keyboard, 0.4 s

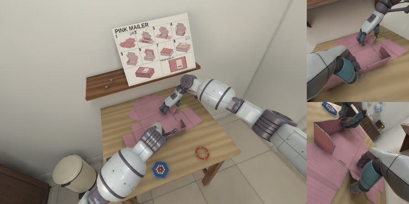R 42 745 645, -10 97 21, -90 0 -43, 73, tips 22 9 154, 30 103 155, 6 103 154. L -12 718 411, 31 95 6, 36 -6 -93, 0, tips 21 -45 152, 29 -63 152, 6 -64 153. Base. Camera 1551, -8 71 70, 99 11 0

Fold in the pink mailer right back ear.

R> a36 r10 s16 i6 l11 x20 thumb -1 16 -1 index 0 -11 -1 middle 0 -4 -1
